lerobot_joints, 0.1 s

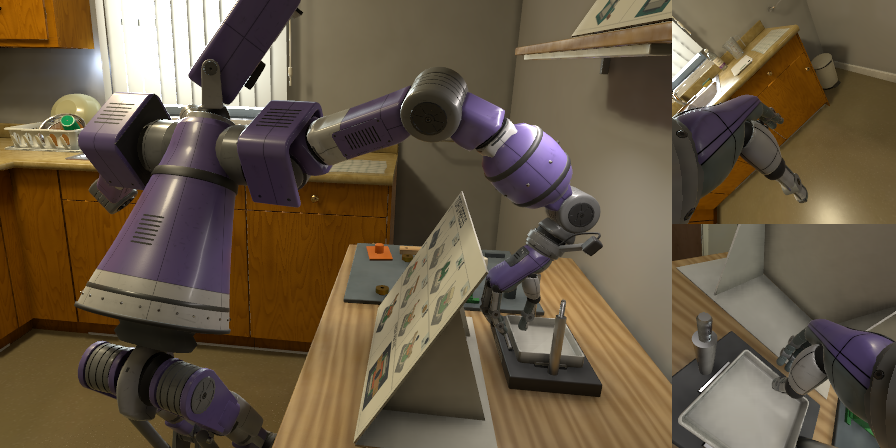R joints 53 120 -90 75 -33 80 0, 48 -632 924, 5 -11 -99, -38 92 -12, 19, tips 16 30 124, 23 65 125, 5 63 125, -13 60 121. L joints 64 47 -17 133 47 -107 43, 463 227 1007, 0 0 -100, -100 0 0, 96, tips 15 12 123, 21 -106 124, 4 -106 125, -13 -107 122. Torso joints 413. Base. Camera -851 -656 1356, 89 36 -29, 38 -93 2
{"right_j1.pos": 52.7, "right_j2.pos": 120.4, "right_j3.pos": -89.9, "right_j4.pos": 75.3, "right_j5.pos": -33.0, "right_j6.pos": 80.4, "right_j7.pos": 0.0, "right_grip.pos": 20, "right_thumb_x.pos": 15.8, "right_thumb_y.pos": 29.8, "right_thumb_z.pos": 124.2, "right_index_x.pos": 22.7, "right_index_y.pos": 65.0, "right_index_z.pos": 125.1, "right_middle_x.pos": 5.4, "right_middle_y.pos": 63.1, "right_middle_z.pos": 124.8, "right_ring_x.pos": -12.7, "right_ring_y.pos": 60.5, "right_ring_z.pos": 121.4, "left_j1.pos": 63.7, "left_j2.pos": 47.3, "left_j3.pos": -17.0, "left_j4.pos": 132.8, "left_j5.pos": 46.8, "left_j6.pos": -106.8, "left_j7.pos": 42.5, "left_grip.pos": 100, "left_thumb_x.pos": 15.0, "left_thumb_y.pos": 12.0, "left_thumb_z.pos": 123.1, "left_index_x.pos": 21.1, "left_index_y.pos": -105.7, "left_index_z.pos": 124.2, "left_middle_x.pos": 4.0, "left_middle_y.pos": -106.2, "left_middle_z.pos": 125.3, "left_ring_x.pos": -12.6, "left_ring_y.pos": -106.9, "left_ring_z.pos": 121.5, "t1.pos": 413.2, "forward.pos": 0.0, "left.pos": 0.0, "turn_left.pos": 0.0}

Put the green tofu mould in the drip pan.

{"right_j1.pos": 50.4, "right_j2.pos": 123.5, "right_j3.pos": -84.5, "right_j4.pos": 74.0, "right_j5.pos": -31.7, "right_j6.pos": 87.6, "right_j7.pos": 1.9, "right_grip.pos": 51, "right_thumb_x.pos": 14.8, "right_thumb_y.pos": 12.8, "right_thumb_z.pos": 124.2, "right_index_x.pos": 21.7, "right_index_y.pos": 82.0, "right_index_z.pos": 125.1, "right_middle_x.pos": 4.4, "right_middle_y.pos": 80.1, "right_middle_z.pos": 124.8, "right_ring_x.pos": -12.7, "right_ring_y.pos": 77.5, "right_ring_z.pos": 121.4, "left_j1.pos": 63.7, "left_j2.pos": 47.3, "left_j3.pos": -17.1, "left_j4.pos": 132.8, "left_j5.pos": 46.8, "left_j6.pos": -106.8, "left_j7.pos": 42.5, "left_grip.pos": 100, "left_thumb_x.pos": 15.0, "left_thumb_y.pos": 12.0, "left_thumb_z.pos": 123.1, "left_index_x.pos": 21.1, "left_index_y.pos": -105.7, "left_index_z.pos": 124.2, "left_middle_x.pos": 4.0, "left_middle_y.pos": -106.2, "left_middle_z.pos": 125.3, "left_ring_x.pos": -12.6, "left_ring_y.pos": -106.9, "left_ring_z.pos": 121.5, "t1.pos": 413.3, "forward.pos": -0.1, "left.pos": 0.2, "turn_left.pos": 0.0}
